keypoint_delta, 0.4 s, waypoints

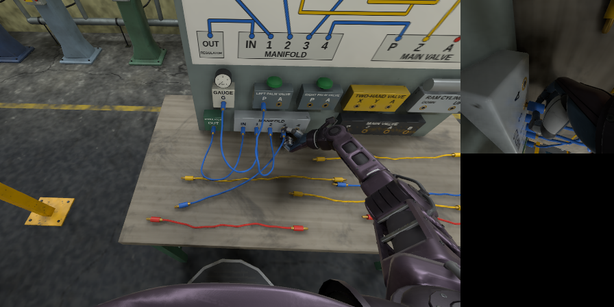R 185 580 482, -80 3 60, -5 99 -11, 3, tips 12 27 90, 15 47 93, 5 38 53, -9 36 47, -18 35 42. Base. Head 2 56. Camera 1447, 0 83 56, 100 0 0

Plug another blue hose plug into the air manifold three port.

R503495513501511501501501500t506523486i507474477m500500500r500500500l500500500 B500500500
